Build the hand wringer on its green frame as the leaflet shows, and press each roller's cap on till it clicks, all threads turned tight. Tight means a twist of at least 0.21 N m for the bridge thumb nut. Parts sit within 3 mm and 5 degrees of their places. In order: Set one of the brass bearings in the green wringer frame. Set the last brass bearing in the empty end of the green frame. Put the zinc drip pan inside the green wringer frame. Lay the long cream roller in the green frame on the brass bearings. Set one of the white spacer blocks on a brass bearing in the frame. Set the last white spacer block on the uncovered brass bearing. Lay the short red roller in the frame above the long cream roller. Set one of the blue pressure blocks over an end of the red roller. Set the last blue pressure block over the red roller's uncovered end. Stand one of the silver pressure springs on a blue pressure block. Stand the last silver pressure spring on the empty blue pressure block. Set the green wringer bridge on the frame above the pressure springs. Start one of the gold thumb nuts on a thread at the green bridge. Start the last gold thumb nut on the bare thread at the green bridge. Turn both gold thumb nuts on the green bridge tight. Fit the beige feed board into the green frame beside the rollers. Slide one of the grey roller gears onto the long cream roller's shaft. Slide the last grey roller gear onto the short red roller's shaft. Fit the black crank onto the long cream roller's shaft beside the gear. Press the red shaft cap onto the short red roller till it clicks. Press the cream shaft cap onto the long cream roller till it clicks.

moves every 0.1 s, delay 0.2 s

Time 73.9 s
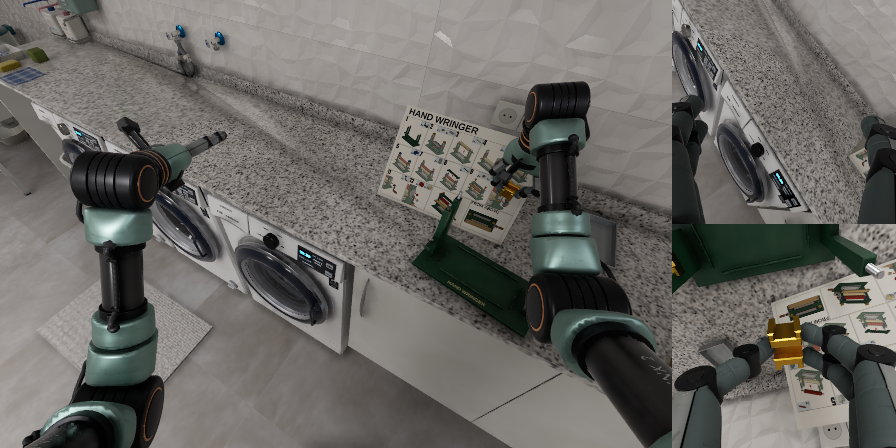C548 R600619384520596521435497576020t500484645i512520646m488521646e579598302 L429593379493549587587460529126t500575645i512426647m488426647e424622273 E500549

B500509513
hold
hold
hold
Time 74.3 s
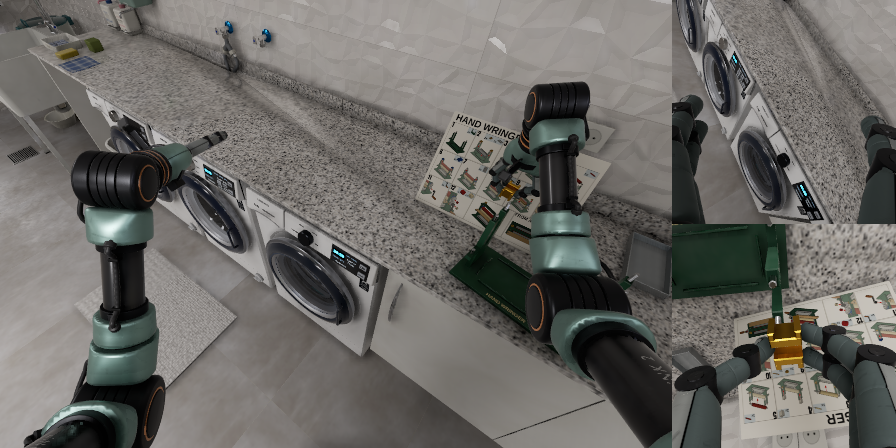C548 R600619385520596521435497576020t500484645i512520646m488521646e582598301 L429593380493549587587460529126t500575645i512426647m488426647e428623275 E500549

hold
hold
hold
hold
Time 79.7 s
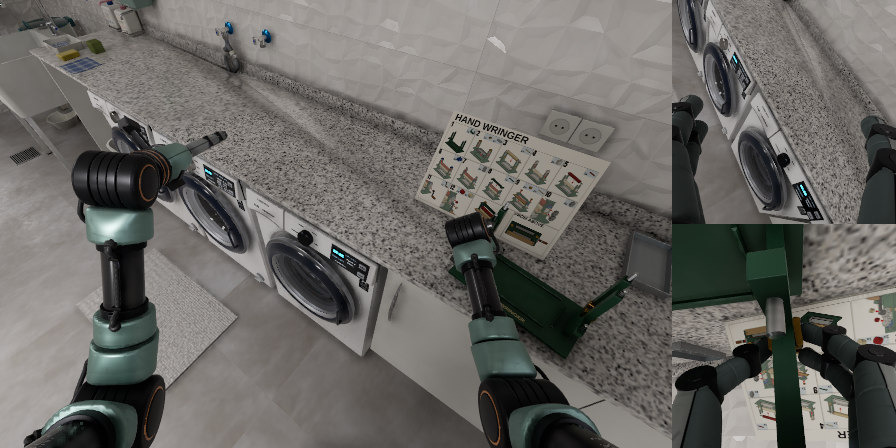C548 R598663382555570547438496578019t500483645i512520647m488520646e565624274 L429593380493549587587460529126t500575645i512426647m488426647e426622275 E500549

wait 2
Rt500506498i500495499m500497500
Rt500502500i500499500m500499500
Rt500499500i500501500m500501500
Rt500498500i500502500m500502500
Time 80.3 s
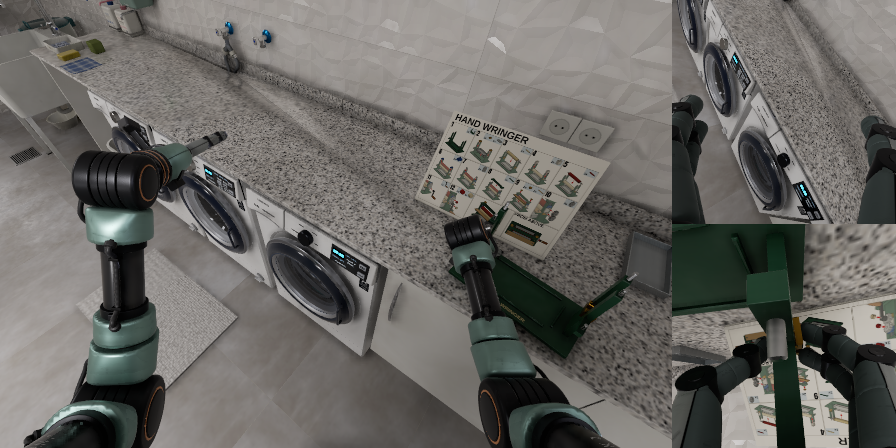C548 R599663382555569547438496578020t500483645i512520647m488520646e565624275 L429593380493549587587460529126t500575645i512426647m488426647e426623275 E500549

Rt500497500i500504500m500504500
Rt500496500i500505500m500505500
Ri500503500
Rt500495500i500501500m500502500
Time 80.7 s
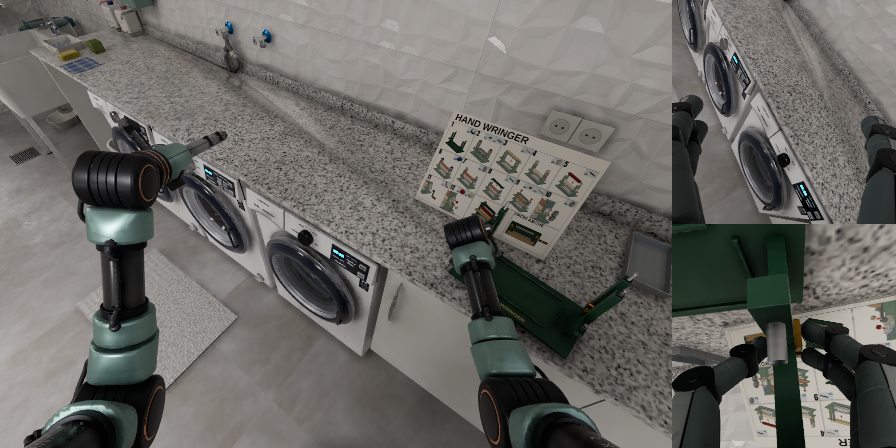C548 R598664382554570547438496578027t500480646i512524647m488523646e565624275 L429593380493549587587460529126t500575645i512426647m488426647e426622275 E500549

Rm500499501
hold
hold
hold
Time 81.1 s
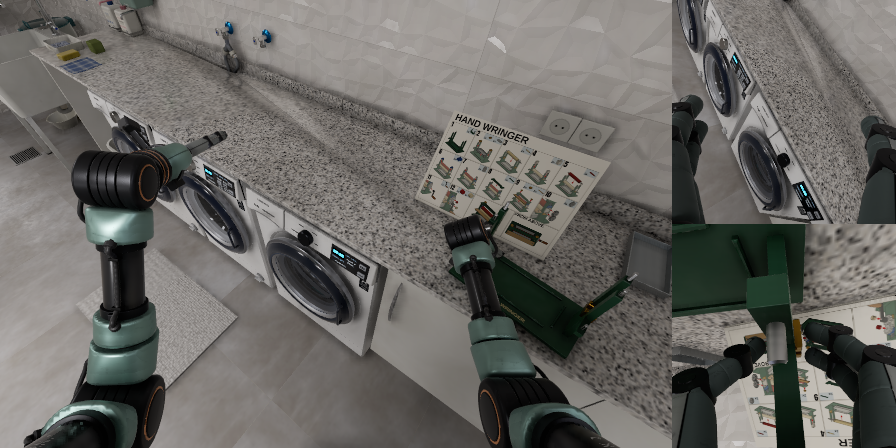C548 R598663382554570547438496578033t500475646i512525647m488524647e565624275 L429593380493549587587460529126t500575645i512426647m488426647e426622275 E500549

R495492495t500495500i500504500m500505500
R489484489t500487500i500512500m500513500
R479473481t500479500i500520500m500521500
R473464476t500474500i500526500m500526500
R474455479502499502500t500472500i500528500m500528500
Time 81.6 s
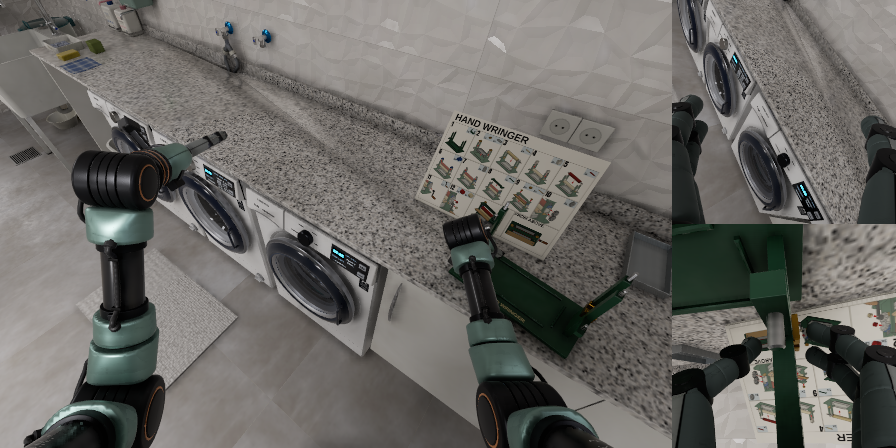C548 R595659379554570547438496578046t500468646i512531647m488531647e561626271 L429593380493549587587460529126t500575645i512426647m488426647e426622275 E500549

R480451486503498503500i500523499m500523499
R490448496506499503500t500486499m500514499
R498448505509501502500t500493499
R504452515511502499500
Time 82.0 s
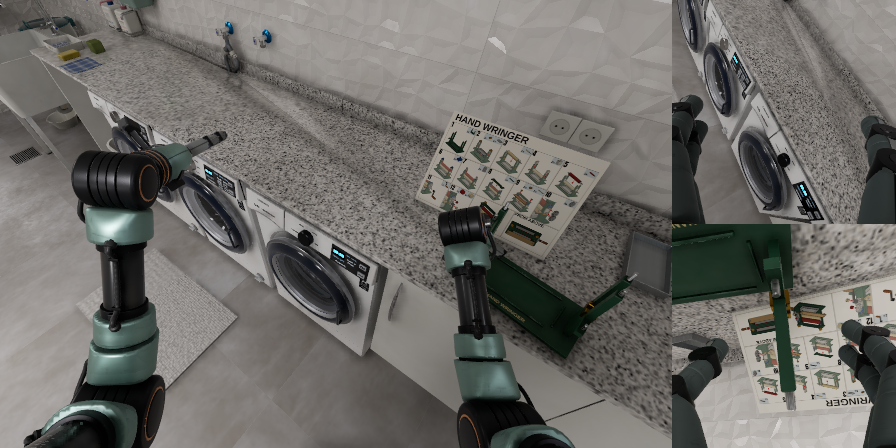C548 R586638373551569551436490577109t500437646i512563647m488563647e555627269 L429593380493549587587460529126t500575645i512426647m488426647e427623276 E500549

R507460521512502497500
R507472522511502497500t500501500
R505485518508501498500t500501500
R503493510
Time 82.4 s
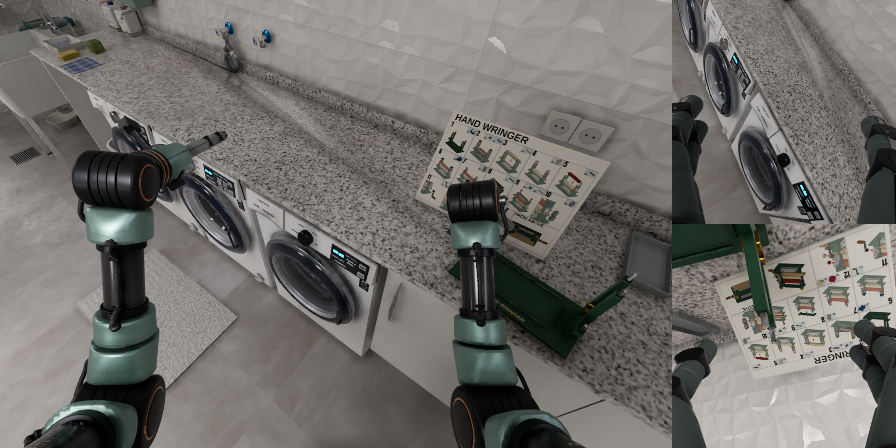C548 R587622379554560559438481576114t500433645i512565647m488565647e555624275 L429593380493549587587460529126t500575645i512426647m488426647e426622275 E500549

hold
Rt500499500
hold
hold
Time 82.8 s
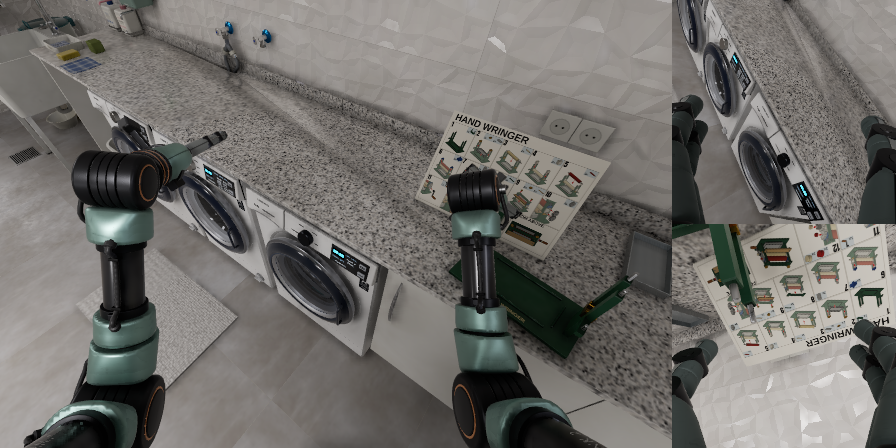C548 R588620383555557562438478575114t500434645i512565647m488565647e556623276 L429593380493549587587460529126t500575645i512426647m488426647e426623275 E500549

B501494500
B504484500
B507471500
B509460500
R508502501 B511450500
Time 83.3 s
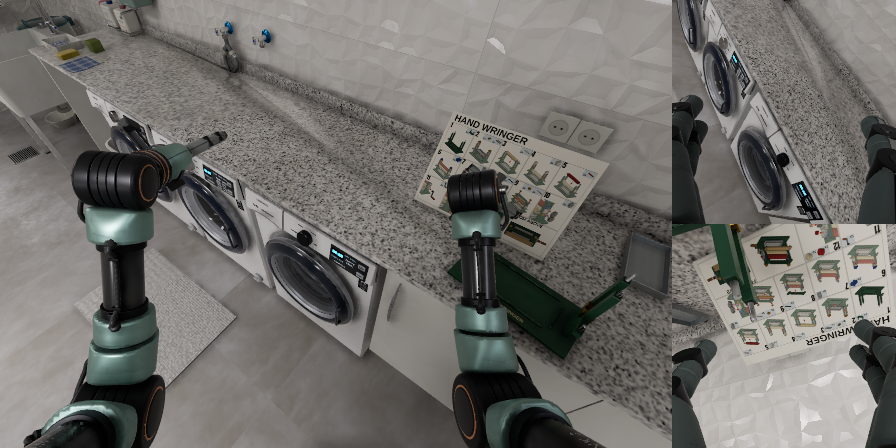C548 R589619384555556562438478575114t500433645i512565647m488565647e560623277 L429593380493549587587460529126t500575645i512426647m488426647e431623276 E500549

B513443500
B514437500
B514434500
B515433500
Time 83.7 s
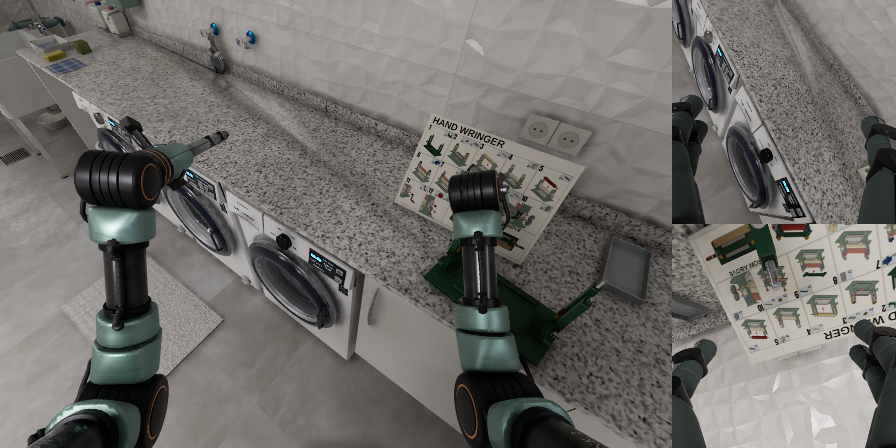C548 R589620384555557562438478575114t500433645i512565647m488565647e560623277 L429593380493549587587460529126t500575645i512426647m488426647e430623276 E500549

B515434500
B514438500
B512445500
B510453500
